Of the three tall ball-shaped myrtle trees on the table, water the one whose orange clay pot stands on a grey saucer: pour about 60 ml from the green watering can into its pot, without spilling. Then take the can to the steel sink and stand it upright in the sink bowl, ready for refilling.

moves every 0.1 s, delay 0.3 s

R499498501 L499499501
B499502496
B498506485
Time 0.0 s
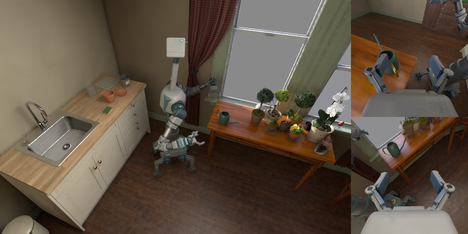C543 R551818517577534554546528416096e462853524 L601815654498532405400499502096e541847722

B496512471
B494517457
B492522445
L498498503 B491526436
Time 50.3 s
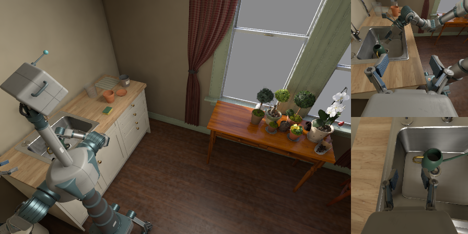C543 R238812505429569514525507597057e349807504 L237766423549532581586498449096e254787324

hold
hold
hold
hold
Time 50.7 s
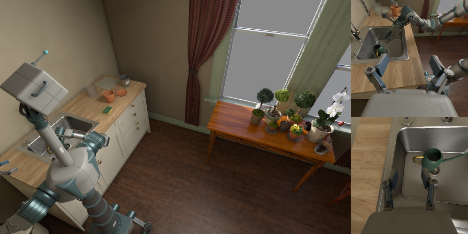C543 R238812505429569514525507597057e349807504 L237766423549532581586498449096e254787324

done
